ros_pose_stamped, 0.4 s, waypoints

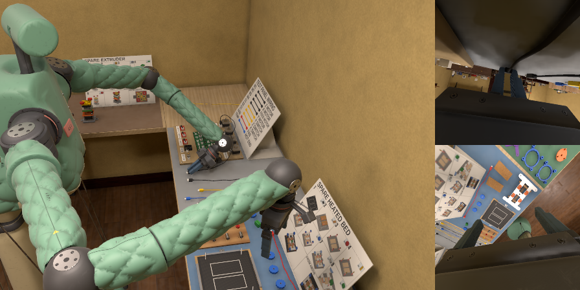R 729 -596 433, 0 0 -100, -65 -76 0, 110. L 614 263 16, -81 -16 -57, 19 -98 0, 14. Base. Camera 423 -1307 1246, 17 81 -56, 98 -19 2
right_pose: {position: {x: 0.7290, y: -0.5960, z: 0.4331}, orientation: {x: -0.939, y: 0.344, z: 0.001, w: 0.001}}
right_gripper: {position: 0.1100}
left_pose: {position: {x: 0.6144, y: 0.2634, z: 0.0157}, orientation: {x: 0.882, y: 0.085, z: -0.462, w: 0.045}}
left_gripper: {position: 0.0137}
base: {forward: 0.0000, left: 0.0000, turn_left: 0.000}

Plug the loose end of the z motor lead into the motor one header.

right_pose: {position: {x: 0.7286, y: -0.5957, z: 0.4336}, orientation: {x: -0.939, y: 0.344, z: 0.001, w: 0.000}}
left_pose: {position: {x: 0.6578, y: 0.3521, z: 0.1408}, orientation: {x: 0.968, y: 0.063, z: -0.242, w: 0.016}}
left_gripper: {position: 0.0000}
base: {forward: 0.0001, left: 0.0000, turn_left: 0.000}
